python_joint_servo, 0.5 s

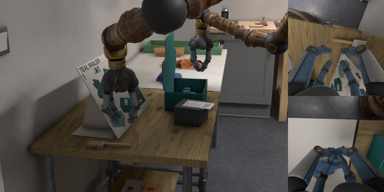R joints 42 32 -40 87 22 -111 -69, 699 -404 96, 0 0 -100, 33 94 0, 6, tips 0 -14 178, 12 -1 178, 1 12 178, -11 -2 178. L joints 79 76 -111 110 75 -73 -64, 538 422 107, -3 -10 -99, 16 98 -11, 47, tips 0 34 179, 33 0 179, 0 -33 179, -33 0 179. Torso joints 451. Base. Camera -351 1472 600, 58 -76 -29, -80 -60 -2
right.servo_j([0.735, 0.565, -0.698, 1.511, 0.383, -1.936, -1.209])
right.gripper.move(0.006)
right.move_thumb(0.000, -0.014, 0.178)
right.move_index(0.012, -0.001, 0.178)
right.move_middle(0.001, 0.012, 0.178)
right.move_ring(-0.011, -0.002, 0.178)
left.servo_j([1.378, 1.330, -1.945, 1.927, 1.303, -1.277, -1.122])
left.gripper.move(0.047)
left.move_thumb(0.000, 0.034, 0.179)
left.move_index(0.033, 0.000, 0.179)
left.move_middle(0.000, -0.033, 0.179)
left.move_ring(-0.033, 0.000, 0.179)
torso.move(0.451)
base.move(0.000, 0.000, 0.000)

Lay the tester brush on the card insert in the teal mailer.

right.servo_j([0.735, 0.564, -0.699, 1.512, 0.382, -1.936, -1.209])
right.gripper.move(0.000)
right.move_thumb(0.000, -0.012, 0.177)
right.move_index(0.009, -0.001, 0.177)
right.move_middle(0.002, 0.009, 0.176)
right.move_ring(-0.009, -0.002, 0.177)
left.servo_j([1.368, 1.314, -1.971, 1.769, 1.332, -1.225, -1.381])
left.move_thumb(0.000, 0.034, 0.178)
